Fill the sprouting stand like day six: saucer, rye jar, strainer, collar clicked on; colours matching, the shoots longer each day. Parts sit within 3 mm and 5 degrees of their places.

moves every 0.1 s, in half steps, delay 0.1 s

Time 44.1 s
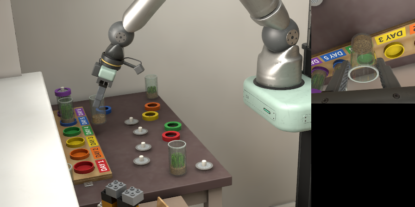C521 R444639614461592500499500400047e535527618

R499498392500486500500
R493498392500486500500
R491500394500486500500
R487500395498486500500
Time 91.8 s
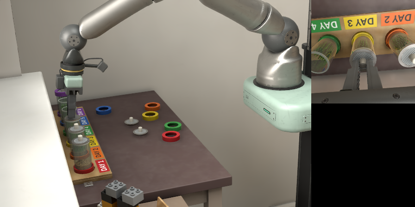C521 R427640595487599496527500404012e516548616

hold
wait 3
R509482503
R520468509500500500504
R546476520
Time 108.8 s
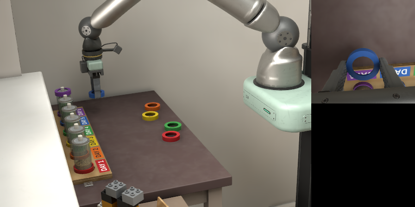C521 R436646661500600500527500404054e514543646

R444446435
R441456433
R445470433
R456494445500500500500
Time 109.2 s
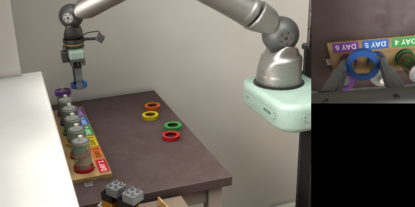C521 R424634646500600500527500404054e510549640

R464516458
R477534476
R490538488
R495524495
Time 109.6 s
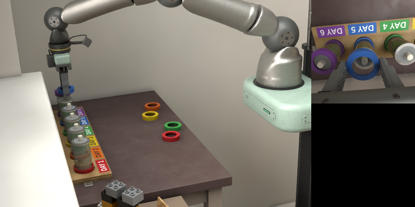C521 R416636637500600500527500404054e505559637

R498510498
hold
hold
R500502500
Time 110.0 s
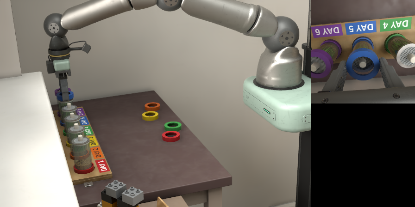C521 R415639636500600500527500404054e504561636

R500506500
R500512500
R500514500
R500518500
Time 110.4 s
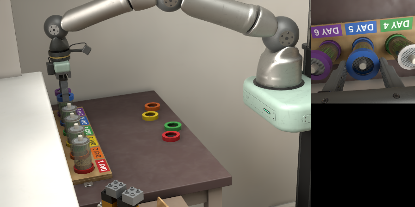C521 R415641636500600500527500404054e504562636

R500520500
R500522500
R500526502
R500528502
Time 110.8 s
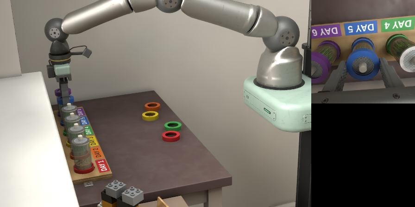C521 R415643636499600500527500404054e503563636

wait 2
R502542500
R502554500
R502554500
R502554502
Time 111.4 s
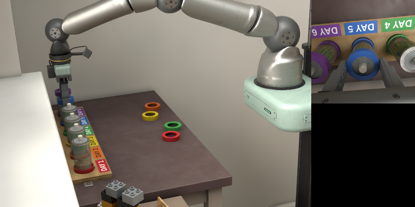C521 R415643636499600500527500404054e503563636

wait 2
R500528500
R500504500
R500496500
R500492500
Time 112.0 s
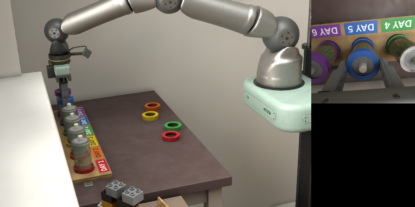C521 R415643636500600500527500404054e503563637

hold
hold
hold
R502502502
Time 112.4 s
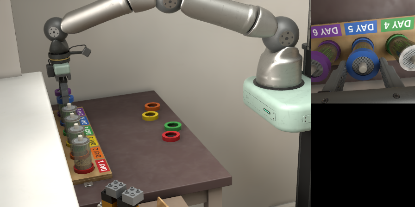C521 R415642636500600500527500404054e503563637

R502504502
R502504500
R500504500500500500511
hold
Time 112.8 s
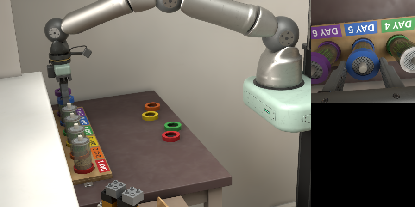C521 R415643636500600500527500404055e503563636

hold
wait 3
R504478501
R511460506500500500504
R533464516
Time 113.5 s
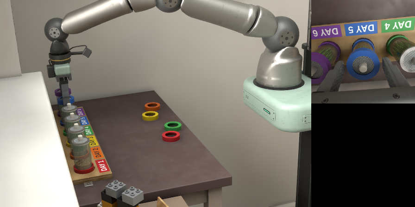C521 R416642637500600500527500404065e504561637

R558484528e538426497
R576502537
R584516540
R587524543
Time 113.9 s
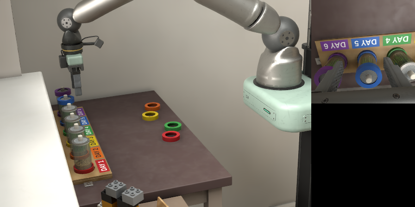C521 R427637642499600500527500404069e512546637

R589526543
R589530541
R587530541
R587530543
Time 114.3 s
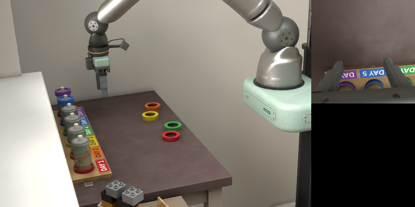C521 R447643652499600500527500404069e521534640

R587530543
R587530541
R585530542
R583532542
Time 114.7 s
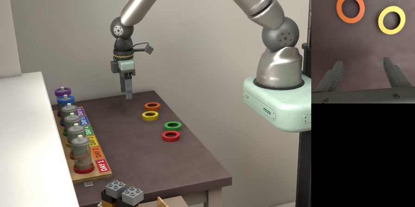C521 R466650661499600500527500404069e528527645

R578534537
R560530528
R538526518
R518516509
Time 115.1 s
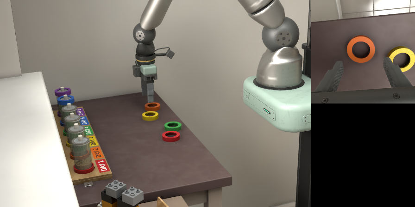C521 R483657669499600500527500404069e532524651

hold
hold
hold
R500520500
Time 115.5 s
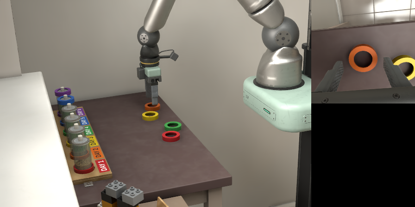C521 R485659670500600500527500404069e531525652

R500536500
R500532500
R500520500
R500510500
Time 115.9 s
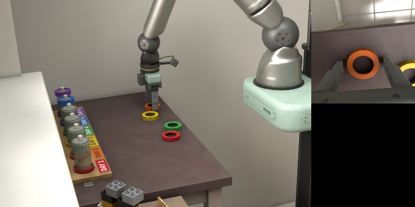C521 R485665670500600500527500404069e528528653

hold
R500500500
R500500500500500500479
hold
R500500500
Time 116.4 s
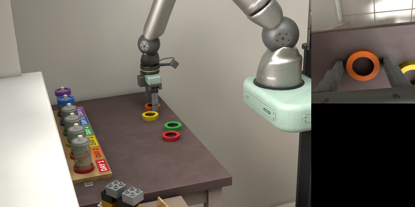C521 R485666670500600500527500404066e527529654

hold
hold
R500500500500500500492
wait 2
R497476496
R492452487
R481442463
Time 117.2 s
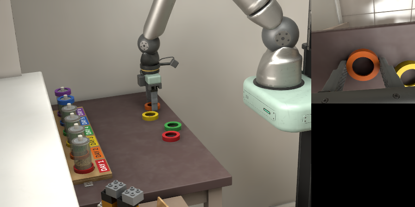C521 R485664670500600500527500404054e528527653

R467446441
R460454424
R457462416
R454470413
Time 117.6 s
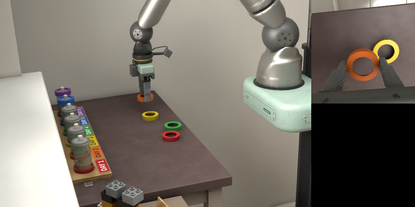C521 R478652658500600500527500404054e534523644

R452472413e495508450
R452474413
R452472411
R452472413
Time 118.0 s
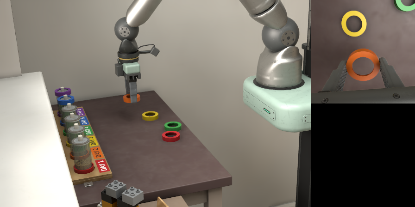C521 R468645639500600500527500404054e533524634

R452474413
R452474413
R454472413
R454472411
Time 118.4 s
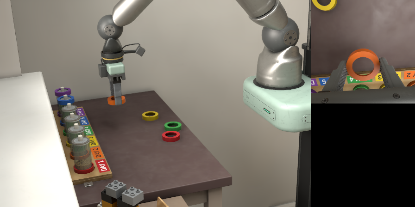C521 R457639619500600500527500404054e531528625

R452472411
R452474413
R452476413
R452482411
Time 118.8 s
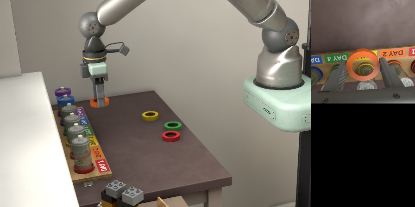C521 R446633599500600500527500404054e526535617

R452490413
R458510422
R466530437
R479542461
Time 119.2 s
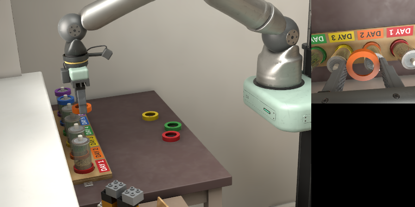C521 R436631580500600500527500404054e519549609

R489542482
R495526495
hold
hold
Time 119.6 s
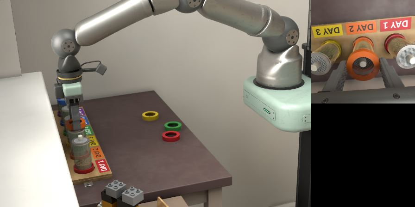C521 R433639575500600500527500404054e515558606

hold
R500504500
R502508500
R502512500
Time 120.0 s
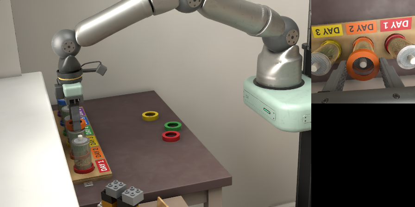C521 R433639575500600500527500404054e515558606

R500514500
R500520500
R500526500
R500536500
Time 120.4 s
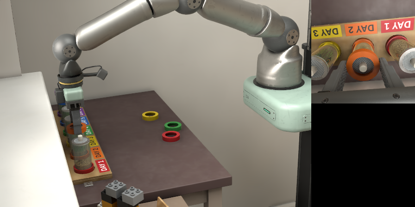C521 R433643575500600500527500404054e515559606

R500552500
R500554500
hold
hold
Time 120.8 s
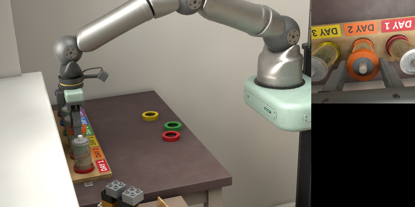C521 R433643575499600500527500404054e514559606

R500526500
R500504500
R500496500
R500492500
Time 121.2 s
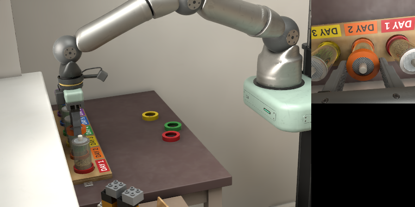C521 R433643575499600500527500404054e515559606

hold
hold
hold
R502500502
